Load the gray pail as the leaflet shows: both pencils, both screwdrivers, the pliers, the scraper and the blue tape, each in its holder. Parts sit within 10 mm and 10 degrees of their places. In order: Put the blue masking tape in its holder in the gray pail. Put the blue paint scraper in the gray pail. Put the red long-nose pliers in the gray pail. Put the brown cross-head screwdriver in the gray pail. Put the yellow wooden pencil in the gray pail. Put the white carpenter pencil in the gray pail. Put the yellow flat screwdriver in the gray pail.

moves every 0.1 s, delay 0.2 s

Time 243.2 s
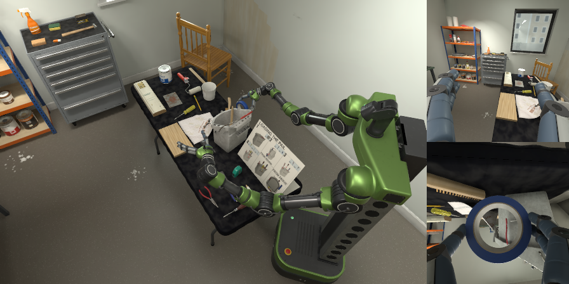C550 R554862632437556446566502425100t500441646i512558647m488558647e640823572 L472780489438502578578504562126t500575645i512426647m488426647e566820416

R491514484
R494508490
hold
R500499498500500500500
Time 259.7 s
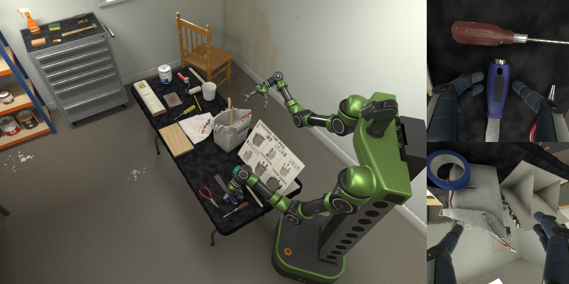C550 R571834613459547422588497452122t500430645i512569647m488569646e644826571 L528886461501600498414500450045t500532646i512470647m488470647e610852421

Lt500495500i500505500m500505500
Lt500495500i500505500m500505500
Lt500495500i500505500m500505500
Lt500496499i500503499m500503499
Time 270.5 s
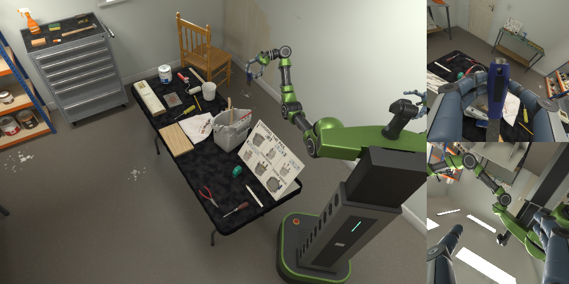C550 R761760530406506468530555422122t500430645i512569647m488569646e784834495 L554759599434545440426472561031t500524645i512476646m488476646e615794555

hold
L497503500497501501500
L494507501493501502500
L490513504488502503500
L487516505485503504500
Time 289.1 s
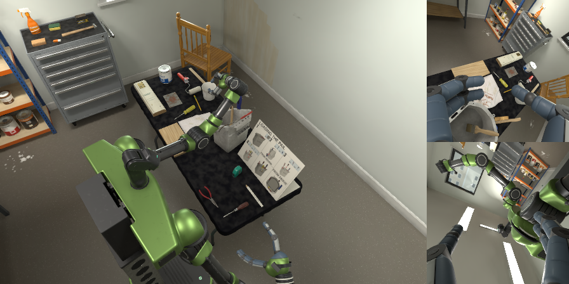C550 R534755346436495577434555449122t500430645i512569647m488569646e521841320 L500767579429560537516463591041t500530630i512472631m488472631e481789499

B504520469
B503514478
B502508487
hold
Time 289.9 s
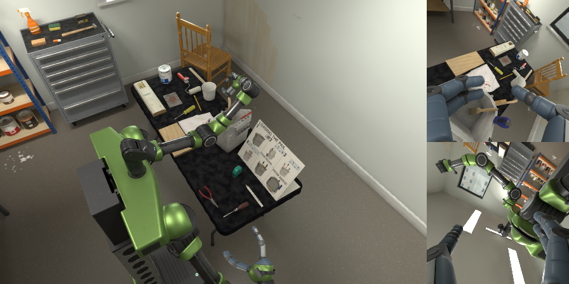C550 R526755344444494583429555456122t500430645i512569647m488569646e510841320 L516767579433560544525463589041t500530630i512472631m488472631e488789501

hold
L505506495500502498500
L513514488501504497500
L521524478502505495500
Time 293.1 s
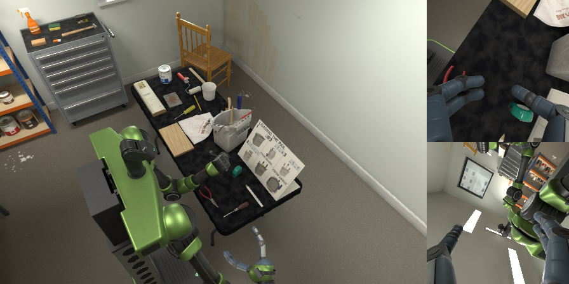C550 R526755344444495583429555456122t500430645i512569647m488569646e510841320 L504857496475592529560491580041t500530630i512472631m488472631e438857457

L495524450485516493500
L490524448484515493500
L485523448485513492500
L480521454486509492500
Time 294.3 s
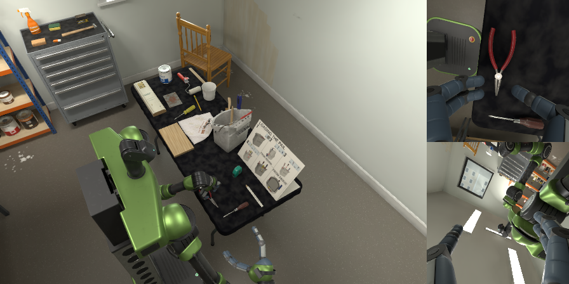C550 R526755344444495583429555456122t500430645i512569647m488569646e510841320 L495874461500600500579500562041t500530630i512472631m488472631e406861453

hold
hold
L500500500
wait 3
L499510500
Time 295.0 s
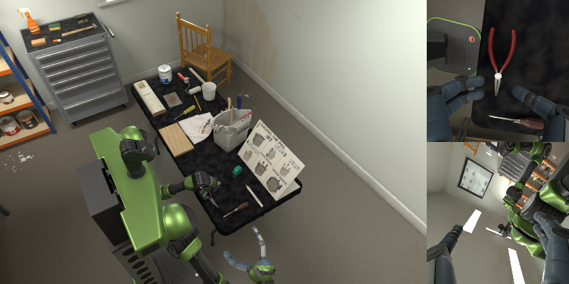C550 R526755344444495583429555456122t500430645i512569647m488569646e510841320 L495874461500600500579500562041t500530630i512472631m488472631e406861453

L500521500
L500531500500501500500
L500534500
L500530501
L499525501500500499500
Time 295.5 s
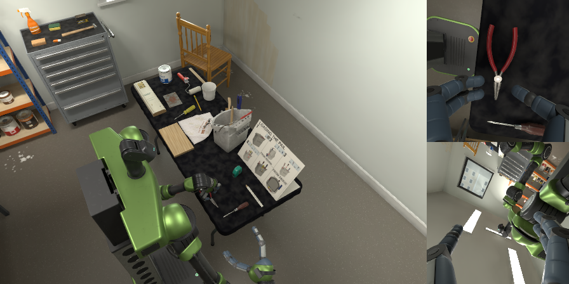C550 R526755344444495583429555456122t500430645i512569647m488569646e510841320 L496881461500600500579500561041t500530630i512472631m488472631e403860453

L499518501
L499514500
hold
hold
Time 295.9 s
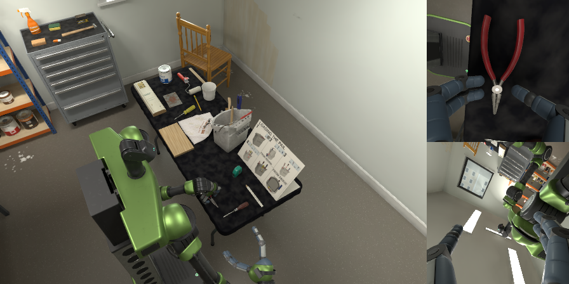C550 R526755344444495583429555456122t500430645i512569647m488569646e510841320 L496890461500600500579500561041t500530630i512472631m488472631e399860453

hold
L498503500t500496500i500504500m500504500
L498504500500500501500t500495500i500505500m500505500
Li500505500m500505500
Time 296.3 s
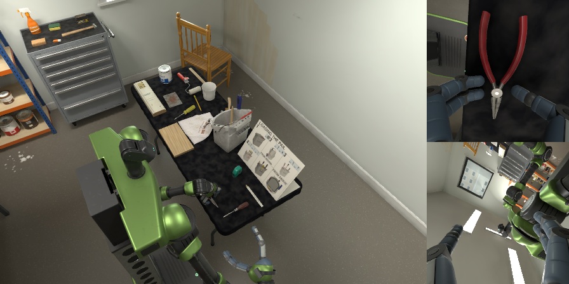C550 R526755344444495583429555456122t500430645i512569647m488569646e510841320 L496891461501600500579499561040t500529629i512472631m488472631e399860453

Lt500495500i500505500m500505500
L497503499i500505500m500505500
Lt500496501i500505500m500505500
Lt500496501i500502500m500505500
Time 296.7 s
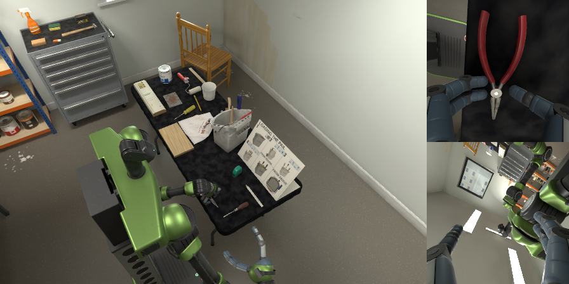C550 R526755344444495583429555456122t500430645i512569647m488569646e510841320 L496891461501600501579499561029t500524629i512478631m488478631e399860453

Lt500496501i500499500m500505500
Lt500496501m500505500
Lt500496501m500505500
Lt500496501m500505500
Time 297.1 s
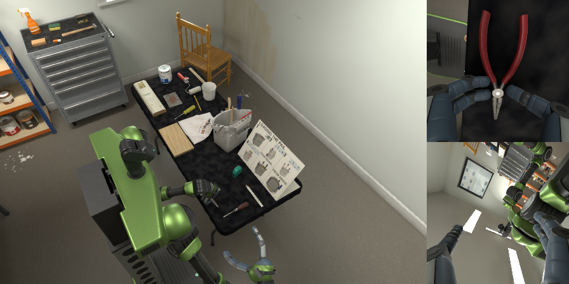C550 R526755344444495583429555456122t500430645i512569647m488569646e510841320 L496891461501600501579499561021t500520629i512479631m488484631e399860453

Lt500496501m500501500
Lt500496501m500499500
Lt500498499i500503499m500503499
Lt500492494i500509496m500510495
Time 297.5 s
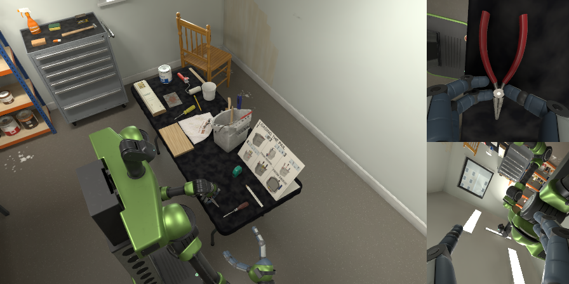C550 R526755344444495583429555456122t500430645i512569647m488569646e510841320 L496891461501600501579499561017t500516629i512478631m488486631e399860453

Lt500486490i500514494m500515492
L498497500t500484489i500513493m500515491
L498491500i500512495m500515492
L499484500t500486492m500516491
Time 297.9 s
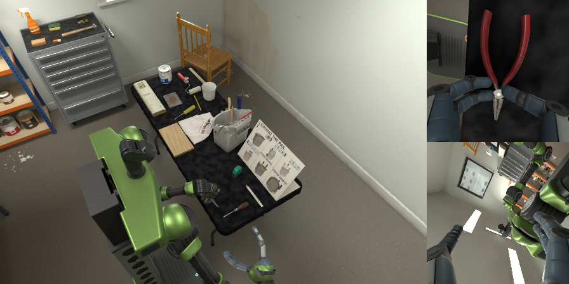C550 R525755344444495583429555456122t500430645i512569647m488569646e510841320 L496891461500600500579500561010t500513626i512483629m488488630e399860453

L499479500i500512494
L499473500
L499470500
L499472501
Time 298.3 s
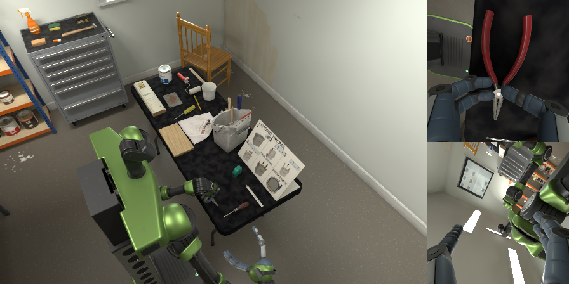C550 R526755344444495583429555456122t500430645i512569647m488569646e510841320 L496885461500600500579500561010t500513626i512484630m488488630e401860453

L499478501
L499487501
L499493500
hold
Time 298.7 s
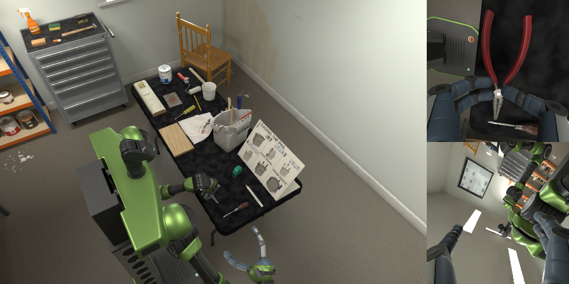C550 R526755344444495583429555456122t500430645i512569647m488569646e510841320 L496877461500600500579500561010t500513626i512484630m488488630e405861453

hold
hold
L501499512503498498500
L503498524507495496500
L504497540511492493500
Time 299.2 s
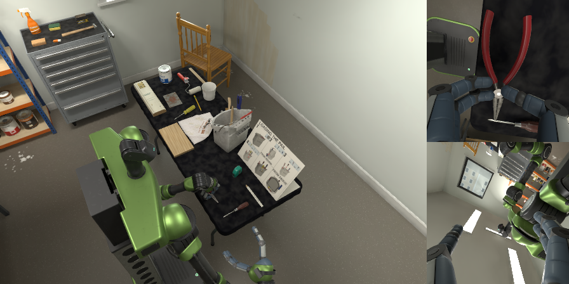C550 R526755344444495583429555456122t500430645i512569647m488569646e510841320 L496877462500600501579499561010t500513626i512484630m488488630e405861453

L504495549514491492500
L502493557516490491500
L500490561518489491500t500486493i500512493m500516490
L497487563519488491500
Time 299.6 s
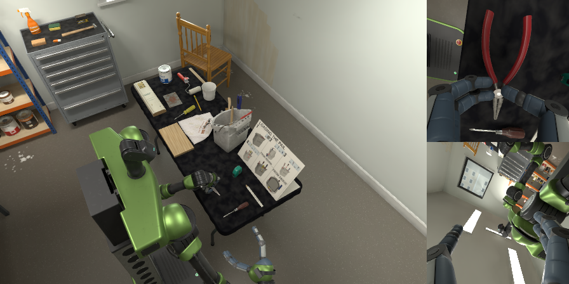C550 R526755344444495583429555456122t500430645i512569647m488569646e510841320 L498875477508599515572484568010t500513626i512484630m488488630e403860453

L495484563520488491500
L492481562520488491500
L489479560521489492500
L486476559521489493500
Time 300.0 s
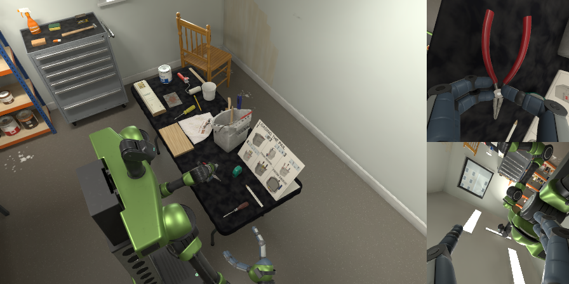C550 R526755344444495583429555456122t500430645i512569647m488569646e510841320 L497870500514592538559462571010t500513627i512484630m488488630e400860451

L484474557522490493500
L482471556522490494500
L481469554523491495500
L479467552523492496500
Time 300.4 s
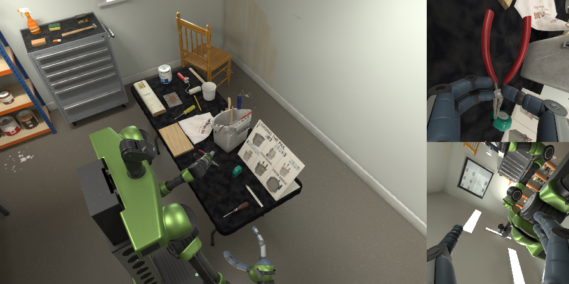C550 R526755344444495583429555456122t500430645i512569647m488569646e510841320 L492862520515578561547440565010t500513627i512484630m488488630e399860449

L478465551523493496500
L476463549524493497500
L476461547524494498500
L476460545524495500500
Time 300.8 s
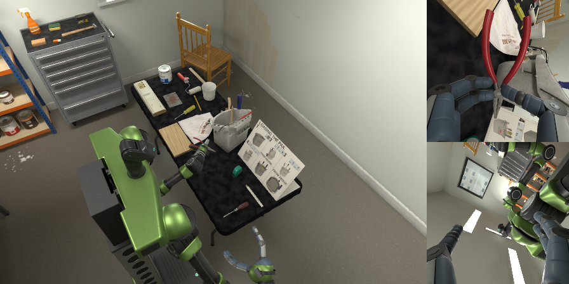C550 R526755344444495583429555456122t500430645i512569647m488569646e510841320 L485850538511559580538423551010t500513627i512484630m488488630e399860447

L477459544524497502500
L478459544524498505500
L479460545523500508500
L482461545521502511500t500487492i500512492m500517489
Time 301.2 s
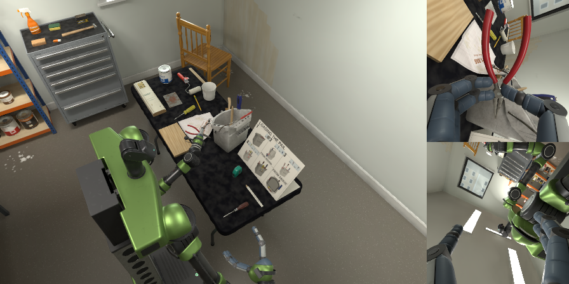C550 R526755344444495583429555456122t500430645i512569647m488569646e510841320 L477835554507534594538412529010t500513627i512484630m488488630e402860446

L486464545519504513500
L492466543517506515500
L498469541515509516500
L505471535513511516500
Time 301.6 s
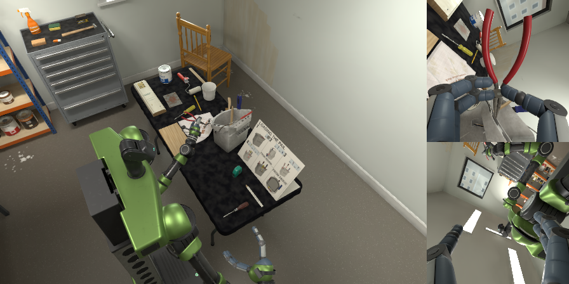C550 R526755344444495583429555456122t500430645i512569647m488569646e510841320 L472822569507512599551414507010t500513627i512484629m488488630e408861450

L511473529512513515500
L517475520511515515500
L521476513511516514500
L524479505511517513500
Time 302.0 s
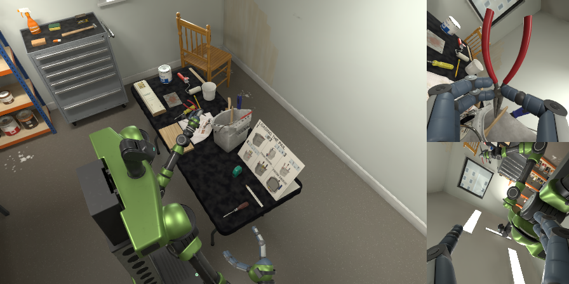C550 R526755344444495583429555456122t500430645i512569647m488569646e510841320 L476812580520500598566426486009t500513627i512484629m488488630e414860459

L526481500511518512500
L527484494510519511500
L527487491509519511500
L526491487508519511500
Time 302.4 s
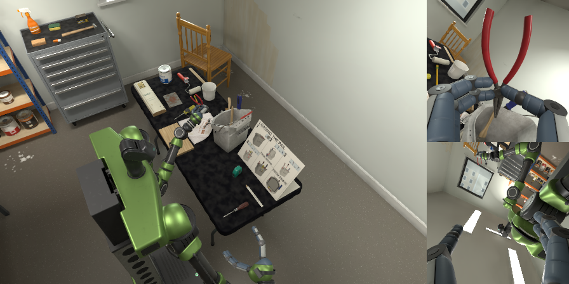C550 R526755344444495583429555456122t500430645i512569647m488569646e510841320 L485806581540492591571440463009t500513627i512484629m488488630e417859467

L525495484507519512500
L522501483506518512500
L520505483505516511500
L516512485503513509500
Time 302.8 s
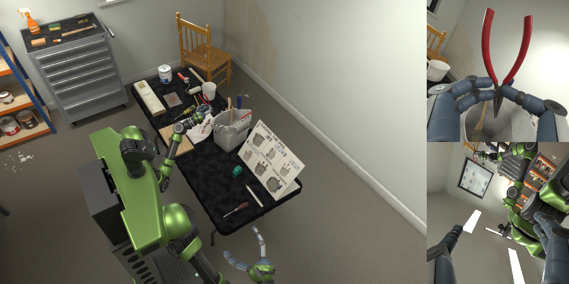C550 R526755344444495583429555456122t500430645i512569647m488569646e510841320 L495804576561492579568454443009t500513627i512484629m488488630e419858473

L513517487502510507500
L510519490
L507519492500503502500
L503513495
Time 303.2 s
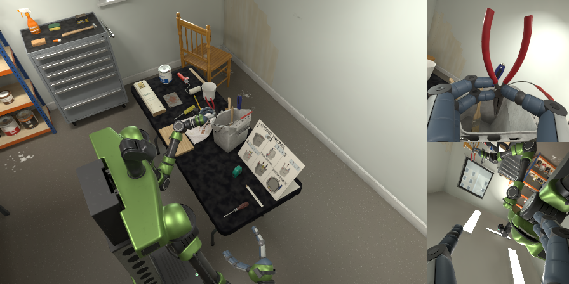C550 R525755345444495583429555456122t500430645i512569647m488569646e510841320 L501809571571495570564462433009t500513627i512484629m488488630e419858473

Lt500487493m500517488
L499501500
hold
hold
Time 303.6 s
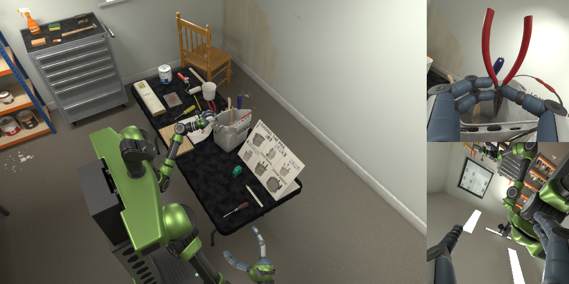C550 R525755344444495583429555456122t500430645i512569647m488569646e510841320 L502813570572496570564462433009t500513628i512484629m488489630e419858472

L499502499500504501500
L499505498499507501500
L500508498499509501500
L500509497499508501500
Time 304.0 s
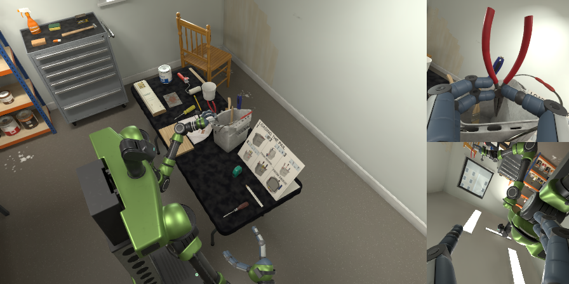C550 R526755344444495583429555456122t500430645i512569647m488569646e510841320 L502813570574497567561463430009t500513628i512485629m488489630e419858473

L501509497
L501509497
L502509497
L502509497t500487492i500510494
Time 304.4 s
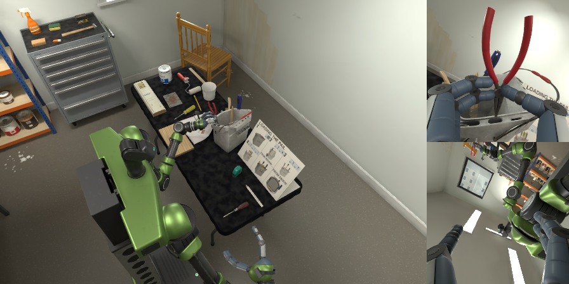C550 R525755345444495583429555456122t500430645i512569647m488569646e510841320 L503817569579498562557463427009t500513628i512485629m488489630e419858473

L502509498
L502508498
L501505499
hold
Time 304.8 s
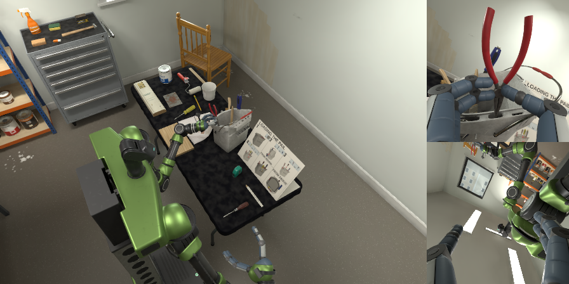C550 R525755344444495583429555456122t500430645i512569647m488569646e510841320 L504820568579498562557463427009t500513628i512485629m488489630e419858472

L499500500
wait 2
L500505498
L502511497
L504515495
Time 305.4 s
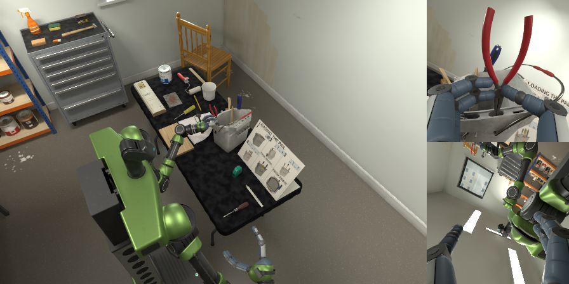C550 R525755344444495583429555456122t500430645i512569647m488569646e510841320 L504821568579498562557463427009t500513628i512485629m488489630e418859472

L505516496
L504514496
L502512497
L501509497
